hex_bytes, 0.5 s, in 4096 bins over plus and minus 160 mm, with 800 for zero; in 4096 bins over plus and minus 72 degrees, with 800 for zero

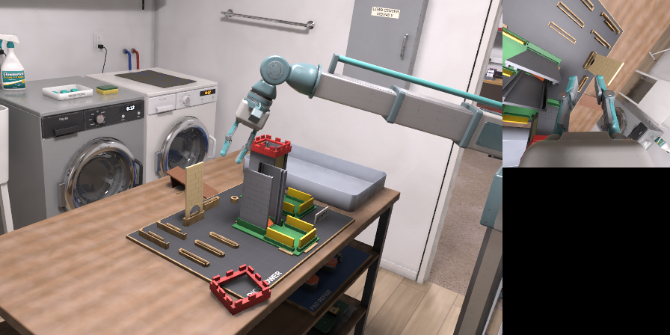R -8 397 1099, -36 92 -13, -93 -36 -1, 29. Base. Camera 609, 4 36 93, 100 -10 0

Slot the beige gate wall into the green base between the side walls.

702A7E91E8B6961B5DA7F800800800
